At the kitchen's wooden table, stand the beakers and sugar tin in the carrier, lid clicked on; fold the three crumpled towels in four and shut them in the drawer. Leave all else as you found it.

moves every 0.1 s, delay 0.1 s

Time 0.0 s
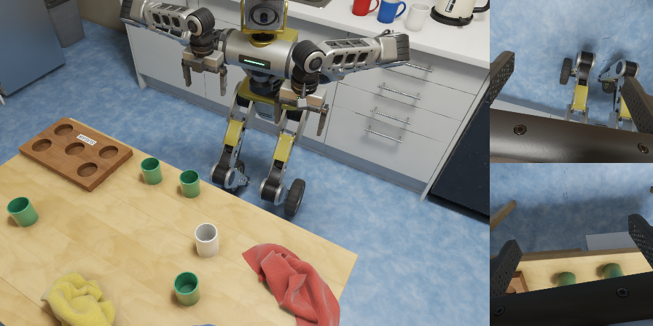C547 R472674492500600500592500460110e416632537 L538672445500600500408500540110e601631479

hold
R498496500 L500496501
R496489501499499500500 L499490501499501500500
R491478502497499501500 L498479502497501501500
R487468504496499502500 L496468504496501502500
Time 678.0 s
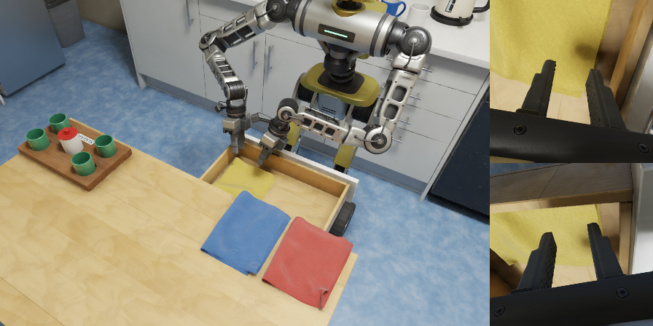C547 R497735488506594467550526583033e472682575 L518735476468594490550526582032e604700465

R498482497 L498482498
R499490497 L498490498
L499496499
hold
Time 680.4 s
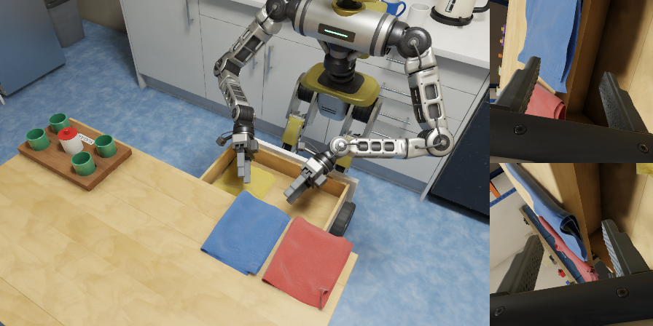C547 R502719437502541409524588540061e485698558 L534720420429539442521591535061e644693455

R501500492 L503500491498500502500
R500500498499500500500
hold
hold
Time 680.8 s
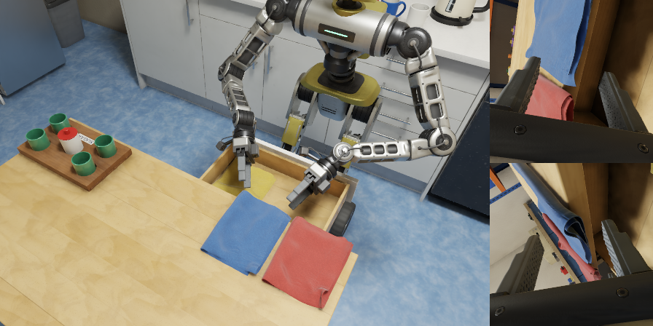C547 R502719434502538408523590538061e489701556 L535720416428536441519593532061e646693455

R500501495 L496502498
R501503490e507503491 L491504494
R501505485e511506488 L488505490
R501507483e513506486 L487506489
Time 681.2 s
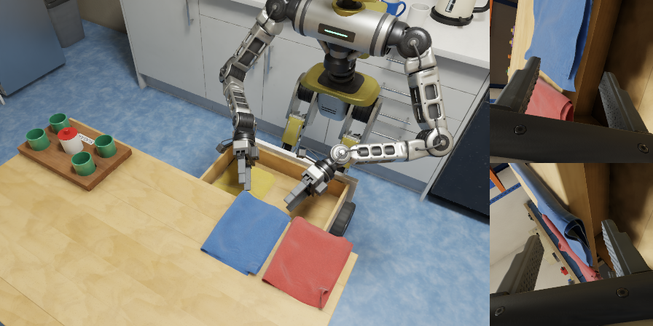C547 R502720431502538408523590538061e491701554 L532721414428536441519593532061e644694455

R501507482e514505485 L486507489
R501507483499500500500e514504485 L485506489
R500506486e511503487 L488506490
R500504489e508502490 L491504493
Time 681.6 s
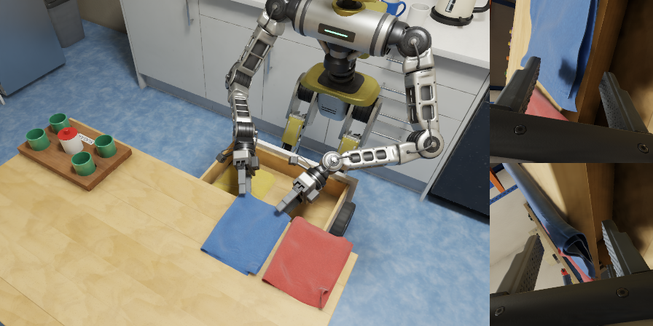C547 R503723423502537407523590537061e497704546 L525724409428536441519593532061e636695454

R500502494e504501494 L495502497
R500501498e501500498
L500500500
hold
R501500500500500500485 L500500500500500500485
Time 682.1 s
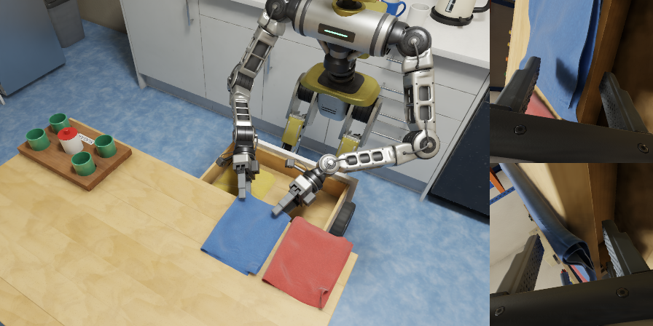C547 R503724421502537407523590537061e498704544 L524725408428536441519593532061e634695454

R501500501 L501499501
R501499503500500500482 L501498502500500500469
R501499503 L501499502
R501498503500500500490 L501498502499499500482
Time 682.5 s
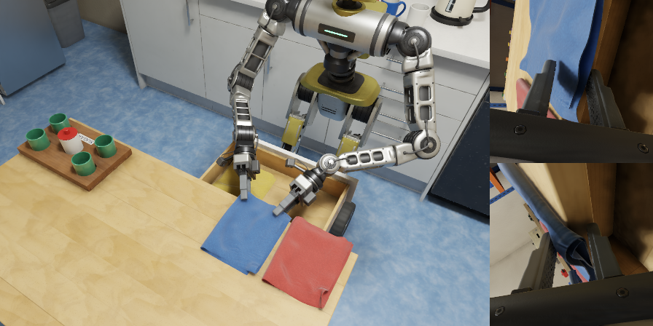C547 R503724422502537407523590537029e498704545 L524724409428536441519593532028e635695454

R502499503500500500490 L502498502
R502498503500500500491 L502499501500500500494
R502499502500500500491 L502500502501500500495
R501500502500500500495 L502502503501500499500
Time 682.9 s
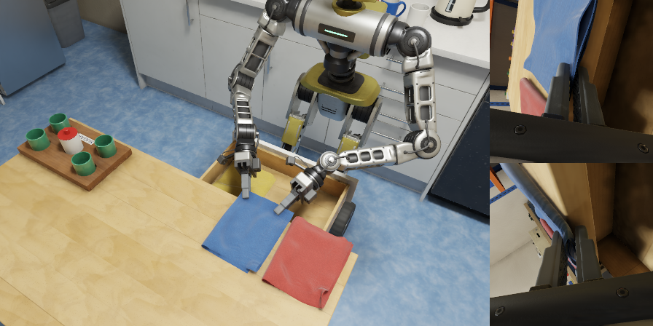C547 R504723423502537407523590537010e499705546 L525722410428534440519593531005e635695454

R501500501500500500495
hold
L500502500501500500490
hold
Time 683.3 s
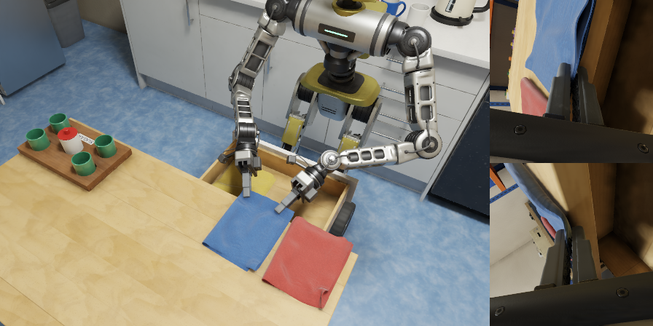C547 R504722423502537407523590536005e499705546 L525722410428535440519593531005e636695454

R501502501501499500490
hold
hold
hold
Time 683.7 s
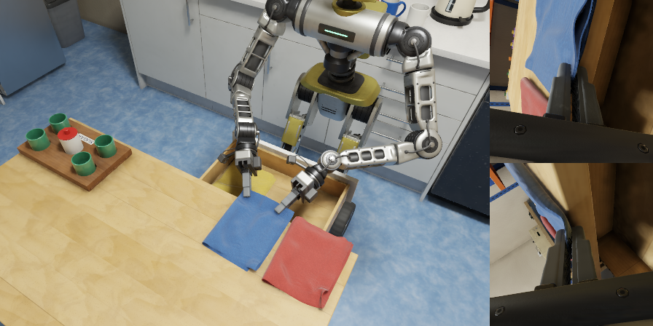C547 R504722424503537407522590536004e499705547 L525722410428535440519593532004e636695454

hold
R500499500502500499500 L501499501501500499500
R500496501 L501495501503500498500
R500491501503500498500 L501491501505500497500
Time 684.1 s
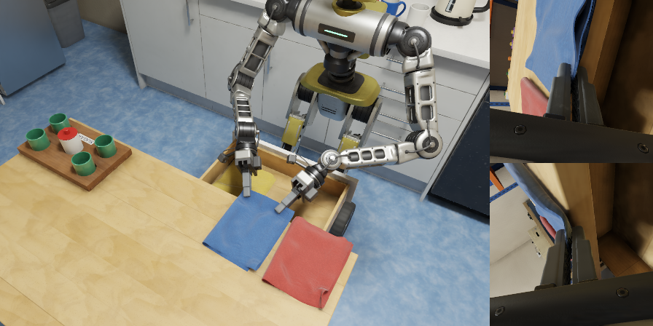C547 R504722424503538408523590538004e498705546 L526722410428536441520593532004e636695454

R501486501504500498500 L501486502506500496500
R501481502506500497500 L501482502508500495500
R501479502508501496500 L501479503510500494500
R501477502509501496500 L502476503511500494500
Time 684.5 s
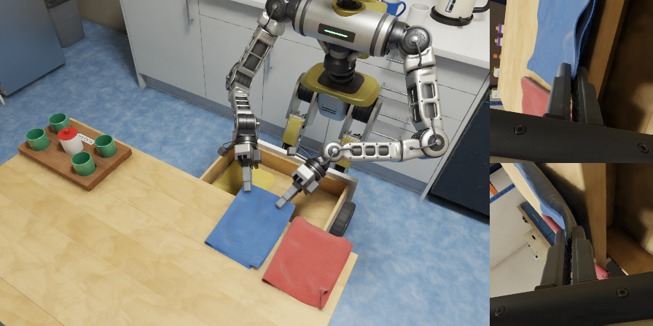C547 R505715424504545411527586544004e497703545 L526715411431547445525587542004e636689448

R502475502509500495500 L502475503511500493500
R502474503510501495500 L502474503511500493500
R502474504512502495500e490484480 L502474504511500493500
R502474504513502495500 L502474504512500493500
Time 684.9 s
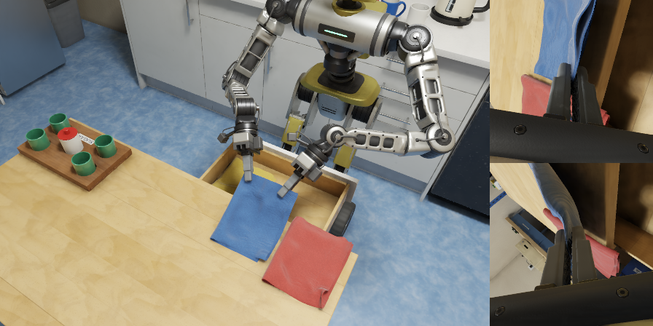C547 R505704426507557418534576555004e494699539 L527704413437562453534576555004e634679441

R502474503513501495500 L501473504512500493500
R502474503512501495500 L502474504511499493500
R502474504512502495500 L503474504511499493500e487477489
R503475505513502495500 L503474505512500492500
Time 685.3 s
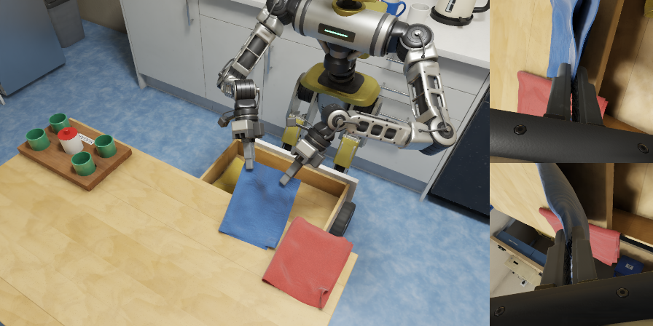C547 R506692427510570429541562567004e490691529 L528692415444575464541562567004e629671436

R503475506513501495500 L503475506512500492500
R504475507512501495500 L504476507511499493500
R505477508513501495500 L506476508511499493500
R508479509513501495500 L508478508511500492500
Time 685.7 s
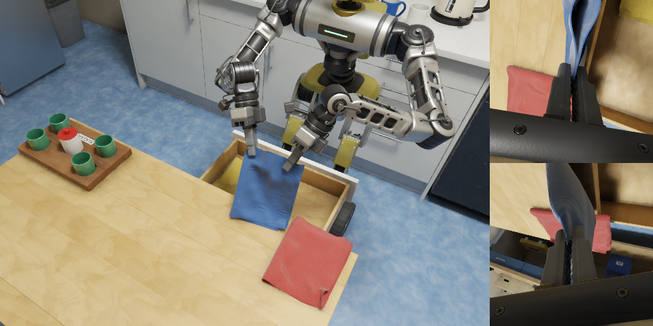C547 R509680430516582445547543577004e489680516 L530680418455587479547543577004e622660432

R511481509513501496500e500476484 L510481509511500492500
R514486509512501497500e497476487 L514486510510499493500
R515490509510501498500e497479490 L516491509508499494500
R515496507507501499500e497485494 L516496506505500495500
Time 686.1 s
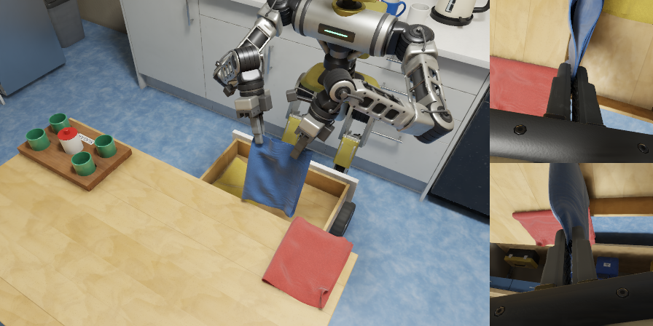C547 R514674434519589460550526582004e489670511 L536674422464593492550526582004e620654431

R514500504505500499500e496488497 L515500504503500496500
R512502501503500499500e497492498 L512502502
R509502500e499496499 L509503500501500498500
Re499498500
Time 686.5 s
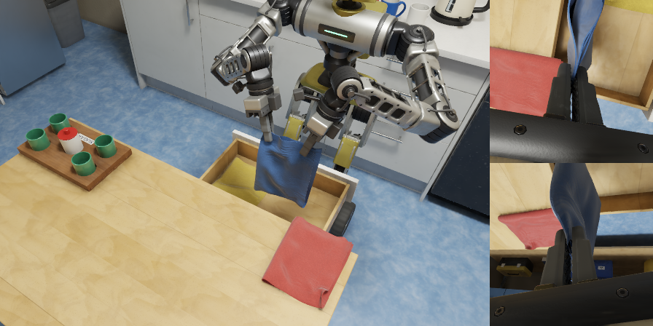C547 R519674435520591464551522583004e488667510 L541674423468594494551523583004e622654431

hold
L500500500
R500500500501500500500
hold
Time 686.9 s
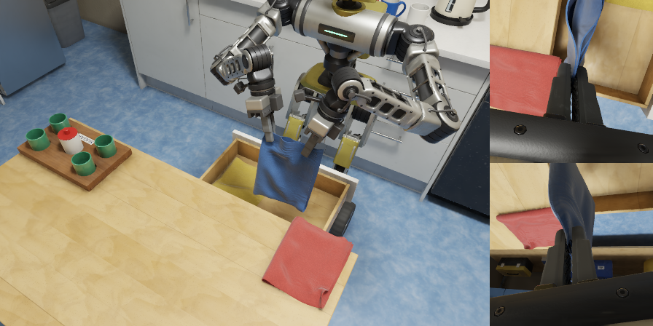C547 R520674435520591464551522583004e487666510 L541674423469595495551522583004e623654431

hold
hold
hold
hold
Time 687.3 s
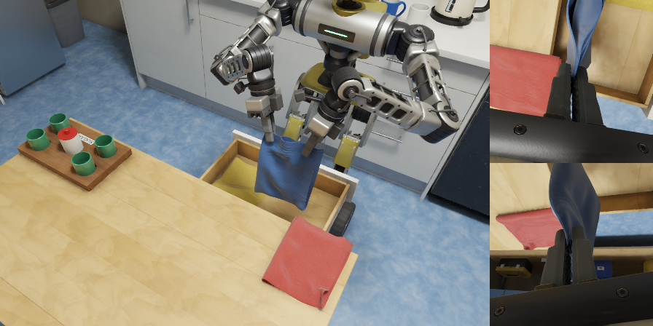C547 R520674435520591464551522583004e487666509 L541674423469595495551522583004e623654431

hold
hold
hold
hold
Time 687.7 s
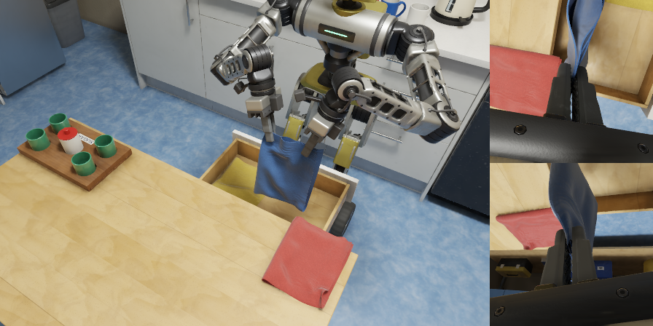C547 R520674435520591464551522583004e487666509 L541674423469595495551522583004e623654431

hold
hold
hold
hold
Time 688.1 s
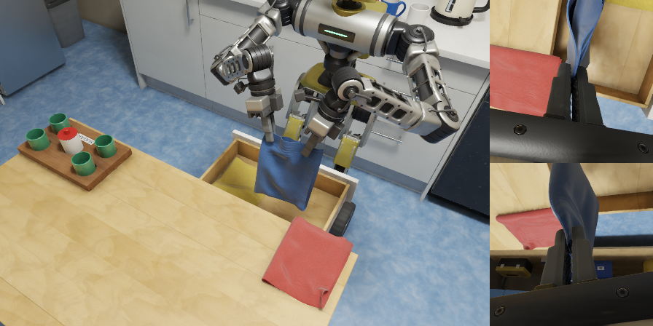C547 R520674435520591464551522583004e487666509 L541674423469595495551522583004e623654431

hold
hold
hold
hold
hold
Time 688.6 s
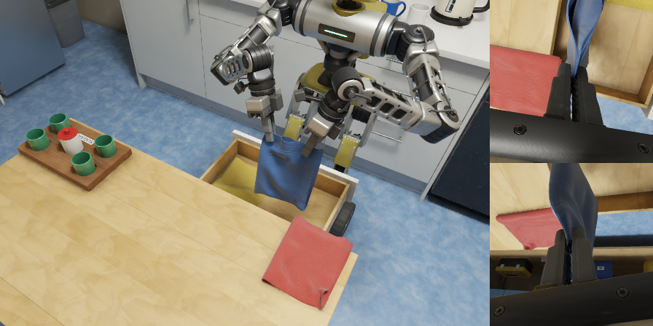C547 R520674435520591464551522583004e487666509 L541674423469595495551522583004e623654431

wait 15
R500503500 L501503499
R500506500 L501506499
R500510499 L500509499500499500500
R500512499500500501500 L500512498
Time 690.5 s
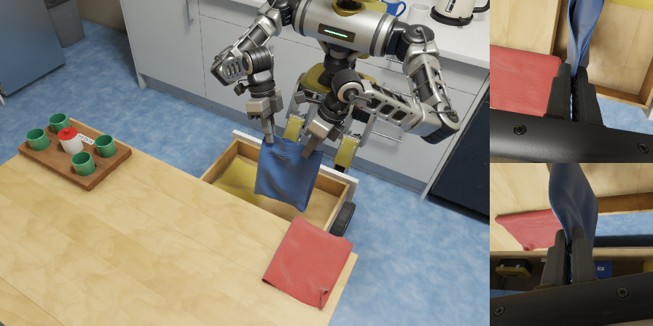C547 R520676435520591464551522583004e487667510 L541676422468595494551522583004e623655431

R500516498 L500516497499500500500
R499519497499500502500 L500519497499500501500
R498522496499501502500 L499522496499500501500
R498524495498501502500 L498524494498500501500
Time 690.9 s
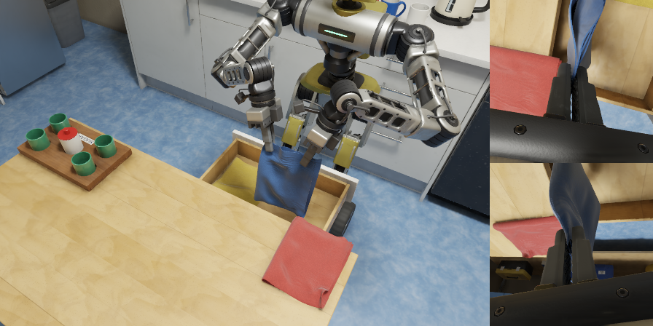C547 R520685434518591463550524583004e488671512 L541685421467594493550524583004e626660432

R496526493497500502500 L497525492497499502500
R495526492496500502500 L496525491496499502500
R495526492496500502500 L496526492496500502500
R496526494497500502500 L496526493496500502500
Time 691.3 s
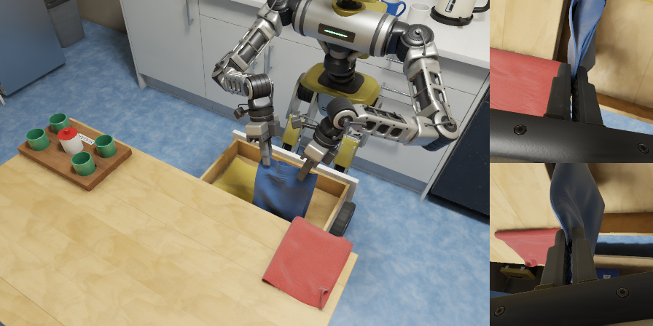C547 R518695431515590459550529582004e488675515 L539694418465593488549529582004e627664433

R499525497498500502500 L499526497
R501525501 L501526502499500501500
R503525507 L504525506
R505524511 L506524510
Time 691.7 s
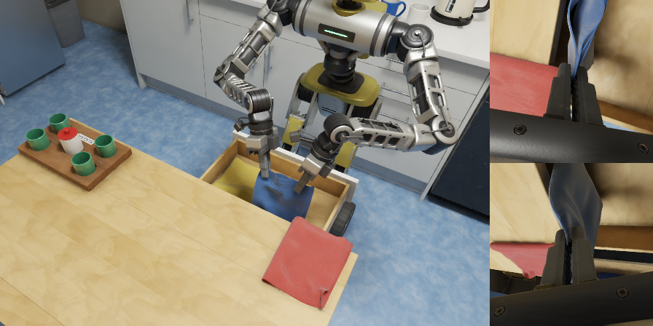C547 R518706430513589457549532581004e489680518 L539706417463592486549532581004e629669435

R507523513 L507523513500500499500
R508523514501500500500 L508522515
R509523515 L509522515
R509522516 L510522515501500499500
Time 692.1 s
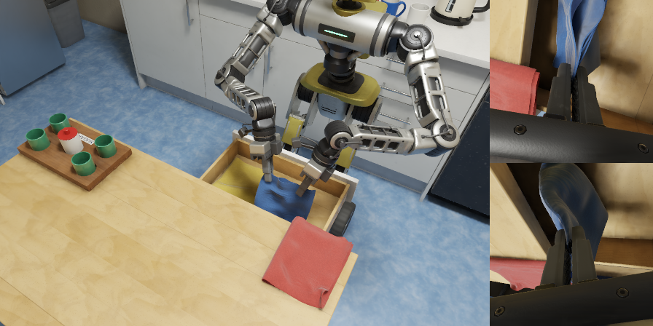C547 R521716436513589457549532581004e489686524 L542716423463592486549532581004e633674438

R509522516501500500500 L510522516
R509522516 L509521516500499499500
R509522516503501500500 L509522516501499498500
R509522517504501499500 L510522516503500497500
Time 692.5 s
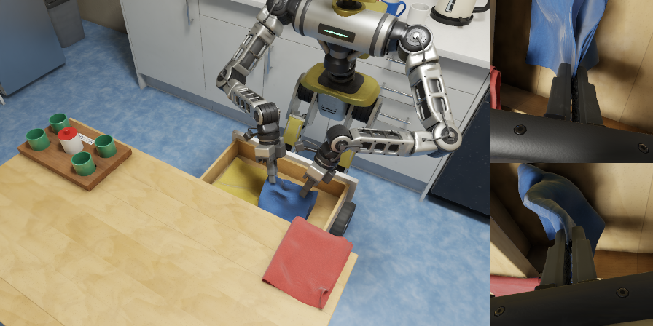C547 R526726443513590458549531581004e490692530 L547726430465592486549531582004e638678441

R510522517504500499500 L510522516504500497500
R509521516504500498500 L510522516504500497500
R509521516505500498500 L510522516504500497500
R509521516506500498500 L509520516504500497500
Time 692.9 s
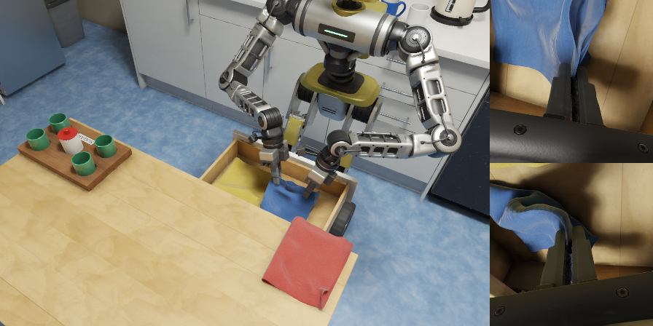C547 R530735450515592463551525583004e492696534 L551735437469595491550525583004e640682443

R508519514505500498500 L508518514504500497500
R507517513504500498500 L507517513504500497500
R505513511503500499500 L506514510503500497500
R504510508503500499500 L505510508502500498500
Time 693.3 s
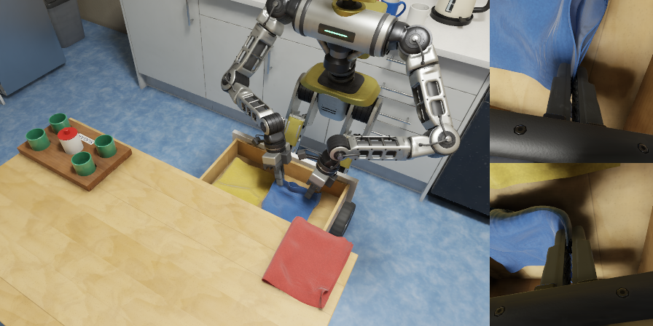C547 R533743456518593469551518584004e493699538 L555743443473596496551518584004e642684446

R503508506 L504507506
R502506504 L503505504501499499500
R501503503501500500500 L501503502
hold
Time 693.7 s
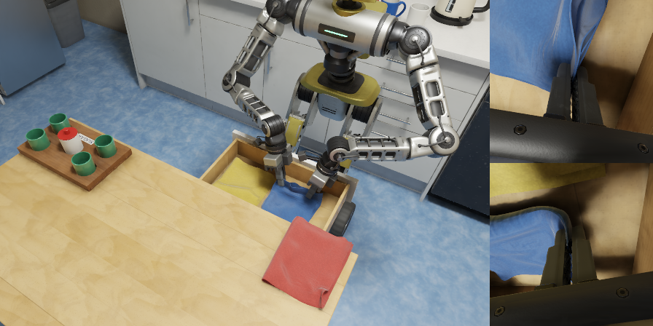C547 R535746458519594471551516584004e494700539 L556746445474597497550516585004e642686447

R500500500
hold
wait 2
R500499501500500500529 L501499501500500500529
R501498502 L502498502
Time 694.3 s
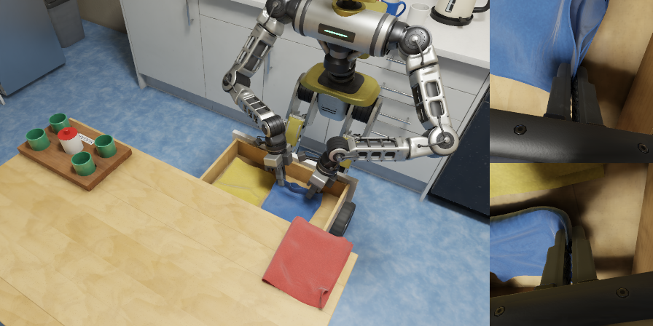C547 R535746458519594471551516585004e494700539 L556746445474597497550516585004e642686447

R503496506 L503496505
R505494509 L504494509
R507492511 L506492512
R508489512 L508490513
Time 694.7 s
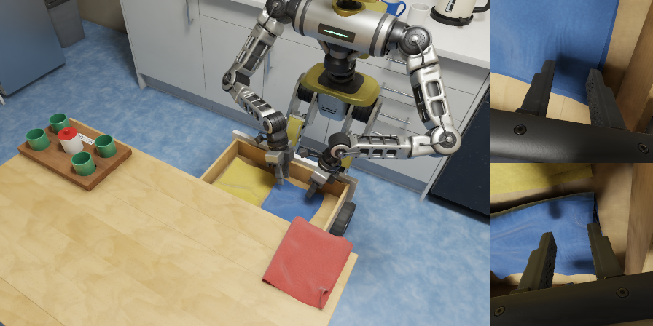C547 R537744462519594471551516584033e494700541 L558744449474597497550516585033e644685447

R507486512 L507486512e507493497
R506483510 L505482510
R504479506 L503479506
R501477502 L501477502
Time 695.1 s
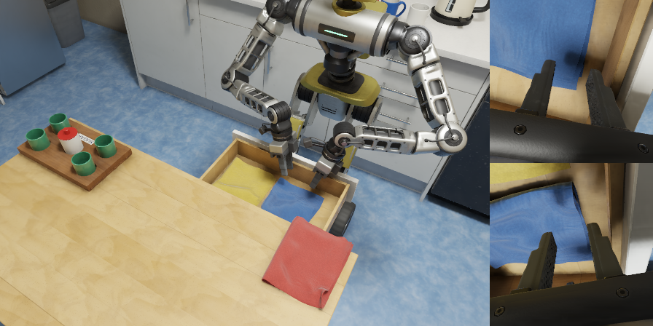C547 R539736466519594471551516584033e493700542 L561736453474597497550516585033e647682446

R499478498 L499478499
R498482496 L498482496
R499490497 L499490497
L499497499
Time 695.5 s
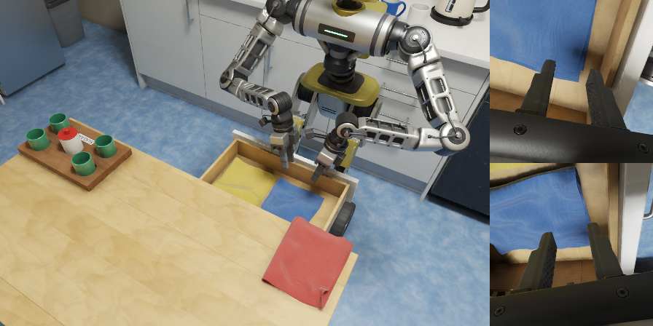C547 R539729465519594471551516584033e492698539 L560729452474597497550516585033e646680444

hold
hold
R500498496498500500535 L501498496499501501533
R500495492496500500500 L503497490497501502500
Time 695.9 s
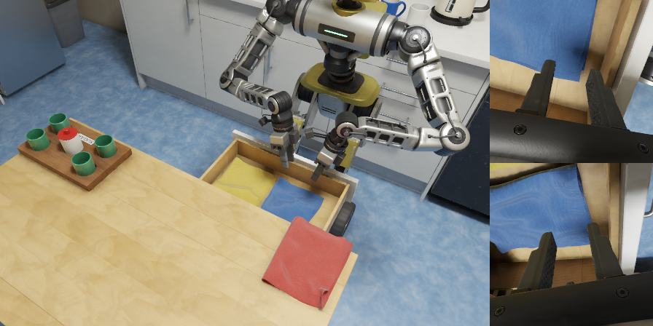C547 R539729465519594471551516584033e492698539 L560729452474597497551516585039e646680444

R500493487493499500500 L504495485493500504500
R501491483490498500500 L505493481490500506500
R501489479488498500500 L505491477488500507500
R501487476486498501500 L506491474487500507500
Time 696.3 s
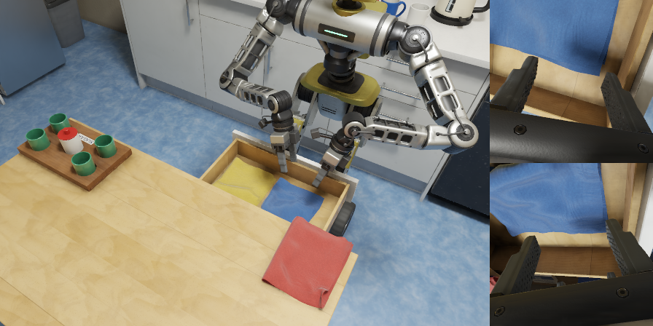C547 R539725458519590460549526583068e492698538 L562726444467593487549529582066e651678444

R501486475485497501500 L507490472486500508500
R501486475485497500500 L508489471486501508500
R501487473485498500500e499498498 L507489470486501508500
R501490472485498501500 L507491469486500508500
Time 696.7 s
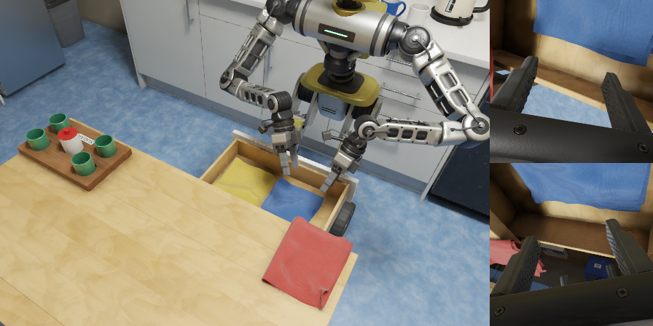C547 R539719446520578440546547576068e492697537 L565721430455583466544554572066e662672447

R500493469486497502500 L507494468485500509500
R500497467487497503500 L506497467486500509500
R500500464487498504500 L505499466486500509500
R501502463487498504500 L505500465486500509500
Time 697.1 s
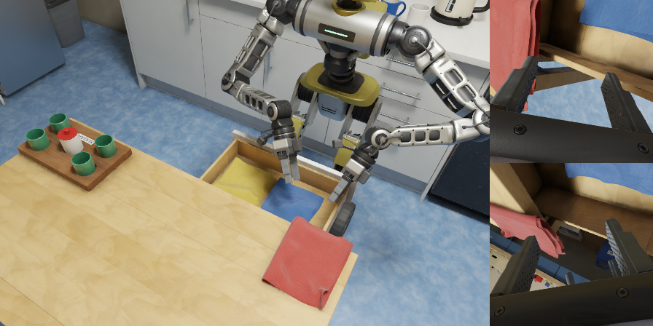C547 R539717433519567428541561568068e494697535 L567719417446569452537571560066e667671449

R501502464487498505500 L505501466486500508500
R500502465487498505500e509498487 L505501467486500508500
R500502469488498504500 L504501472487501508500
R500501474490498503500 L504501476489501507500
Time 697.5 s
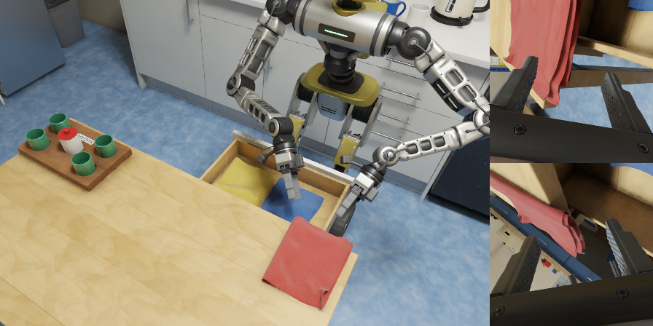C547 R539718417518553417534576556068e498697529 L569719403438550440527586544066e670672453

R500501480493499502500 L503500481492500504500
R500501485496499502500 L502500486496500502500
R500501492498500501500 L501500493498500501500
R500501498499500500500
